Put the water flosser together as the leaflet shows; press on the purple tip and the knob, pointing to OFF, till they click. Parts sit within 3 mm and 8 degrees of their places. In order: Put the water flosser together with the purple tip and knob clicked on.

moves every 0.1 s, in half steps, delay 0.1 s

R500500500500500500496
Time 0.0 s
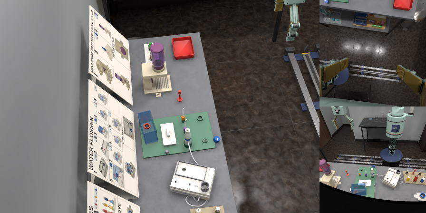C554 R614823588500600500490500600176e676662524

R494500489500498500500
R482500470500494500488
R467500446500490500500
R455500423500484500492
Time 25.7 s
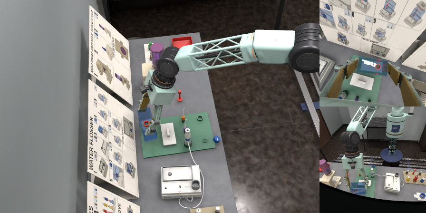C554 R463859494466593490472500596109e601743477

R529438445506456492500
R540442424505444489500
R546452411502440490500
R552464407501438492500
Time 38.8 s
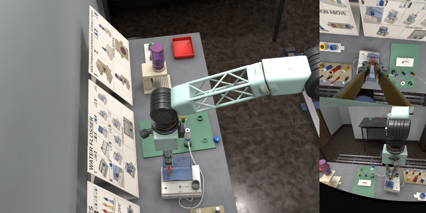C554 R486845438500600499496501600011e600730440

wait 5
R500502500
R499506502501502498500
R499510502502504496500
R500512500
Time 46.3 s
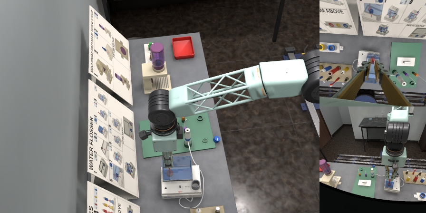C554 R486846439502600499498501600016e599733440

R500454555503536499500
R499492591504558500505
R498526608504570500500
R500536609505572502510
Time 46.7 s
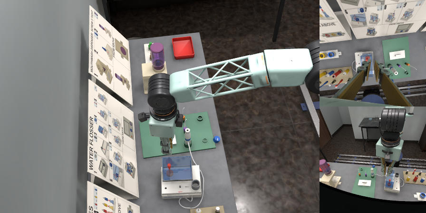C554 R485837449501600501522499598016e601728445

R498544604505572504500
R498552598507572505506
R499558596507572505500
R499570587507570505505
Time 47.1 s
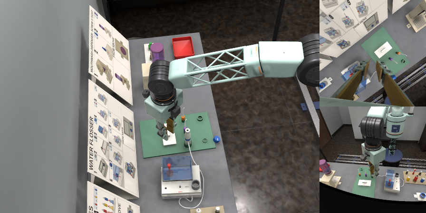C554 R485845471501600504569497572031e599735457

R498580578508570506500
R499582563508566508500
R497568540506550507500
R498550523504534506500
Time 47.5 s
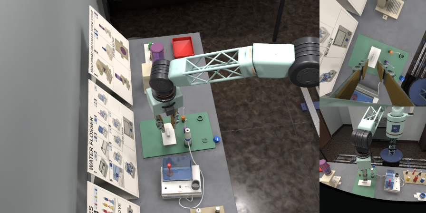C554 R485861488501600507596497529037e598747465

R499524508505516504500
R499508502
R499500497502500501500
hold
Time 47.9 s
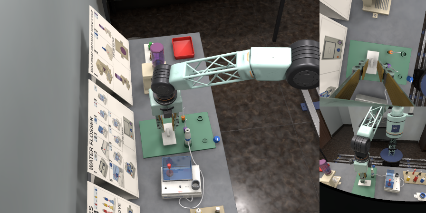C554 R485868491500600509599499513036e597750466

hold
hold
hold
hold
R498512499499498502497
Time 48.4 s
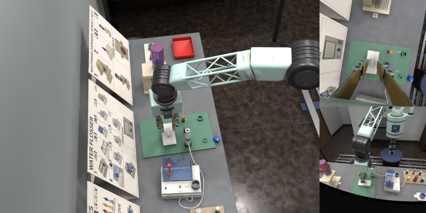C554 R485868491500600509599499513036e597750466

R496526498
R497534501
R498528499
R500520500
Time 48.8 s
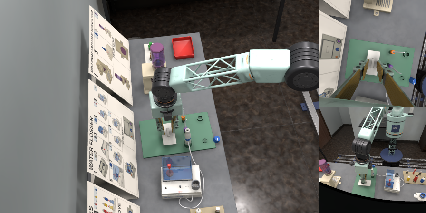C554 R484872491499600509599500514033e597753466

R500518500
hold
R500502500
hold
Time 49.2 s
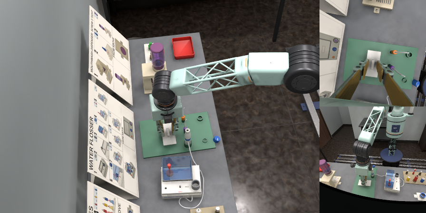C554 R485876491499600509599500514033e596756466

hold
hold
R500500500500500500467
hold
hold
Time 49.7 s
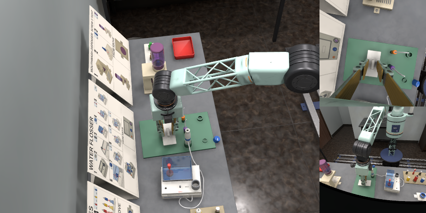C554 R484876491499600509599500514034e597755466

hold
hold
hold
hold
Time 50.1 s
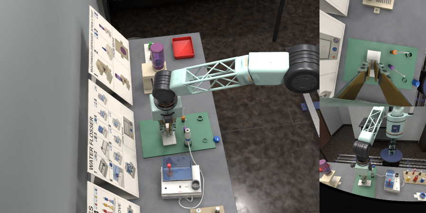C554 R484876491499600509599500514011e597755466

hold
R500482500
R501462498500496500500
R503434488500478500500
R504420476498458499500
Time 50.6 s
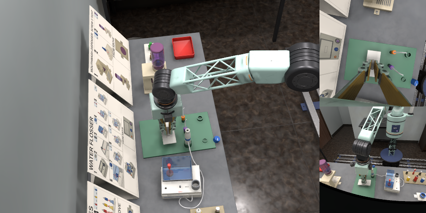C554 R485872491498600509599500515011e597752466

R507410459497444497500
R508410447497438497500
R512418433497438497500
R516424424497438497500
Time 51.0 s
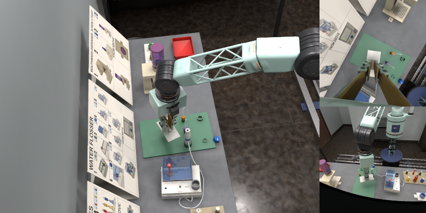C554 R486855483495600507586501551011e601733462

R516436415499436497500
R516446409499436497500
R516458404498438499500
R516468400498438499500
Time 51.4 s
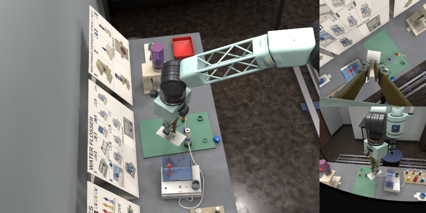C554 R489841465493600504554500584011e605716453

R517488398498438499500
R516504404499442502500
R512520429499454502500
R508522458497470501500
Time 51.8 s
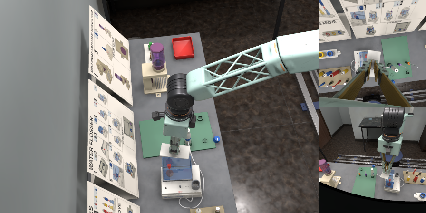C554 R493838444491600501511500599011e609707442

R502518481496484498500
hold
hold
hold
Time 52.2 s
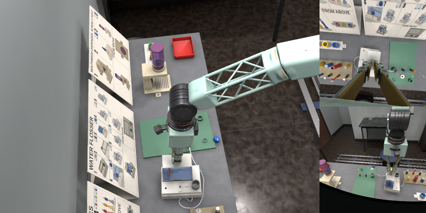C554 R494841439491600499497501600011e608708440

hold
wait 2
R500498500
hold
hold
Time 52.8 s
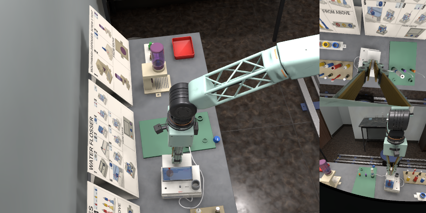C554 R494841439491600499497501600011e609707440

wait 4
R500502500
R500506500
R498510499
R498512499
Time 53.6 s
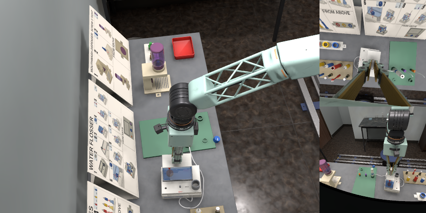C554 R494841439491600499497501600011e608708440

R500510500
R500510500
R500510500
R500512500
